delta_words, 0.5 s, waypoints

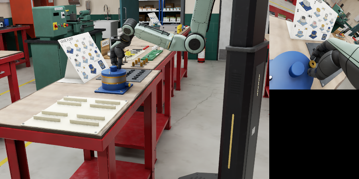R -108 368 1641, -2 100 4, -47 -5 88, 30, tips 20 31 149, 31 80 150, 8 80 150, -13 51 68. Base. Camera 490, -1 30 95, 100 2 0

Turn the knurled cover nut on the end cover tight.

R right 0 ccw 1 open 11t500495500i500506500m500505500r500497511 B500500500
